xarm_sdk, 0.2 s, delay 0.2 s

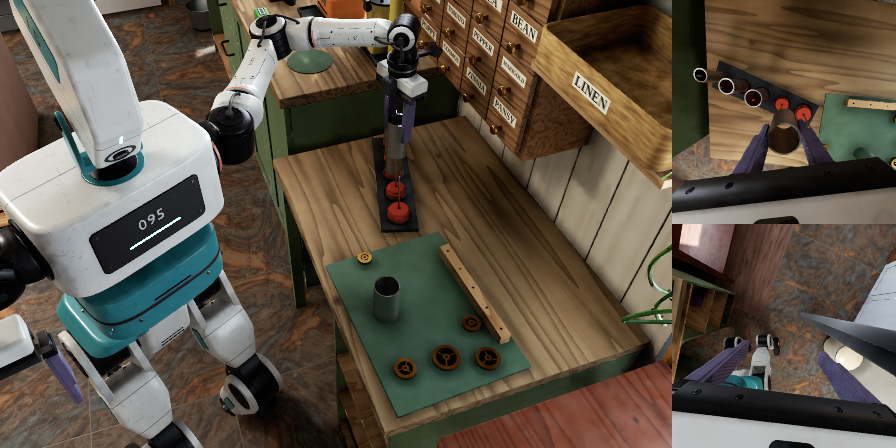R 300 -310 397, -1 0 -100, -22 -97 0, 128. L 135 657 237, 0 0 -100, 98 -20 0, 50. Base. Camera 852 -265 1128, -49 48 -72, 71 70 -2
right.set_servo_cartesian([299.7, -309.9, 396.5, -180.0, 0.3, -13.0])
right.set_gripper_position(850)
left.set_servo_cartesian([134.8, 657.0, 236.9, 179.9, 0.1, 78.4])
left.set_gripper_position(331)
base.move(0.0, 0.0, 0.0)

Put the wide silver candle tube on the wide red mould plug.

right.set_servo_cartesian([299.9, -310.0, 396.4, -180.0, 0.3, -13.0])
left.set_servo_cartesian([129.9, 668.4, 236.7, 180.1, -0.2, 78.4])
left.set_gripper_position(272)
base.move(-0.2, 0.0, 0.0)
